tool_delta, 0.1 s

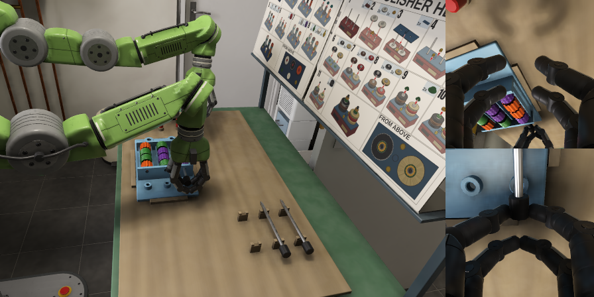R -40 529 631, 0 100 0, 97 0 24, 14, tips 18 -15 146, 18 15 146, -18 5 143, -18 -6 143. L -41 472 918, -4 97 -25, 99 0 -16, 28, tips 18 22 147, 18 -22 146, -18 -22 147, -18 22 146. Base. Camera 582, 5 54 84, 100 -9 0

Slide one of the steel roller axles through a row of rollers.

R512500500500500500486t500513495i500482493m500491496r500509496 L500500500500500500499i500500500m500500500r500500500 B500500500
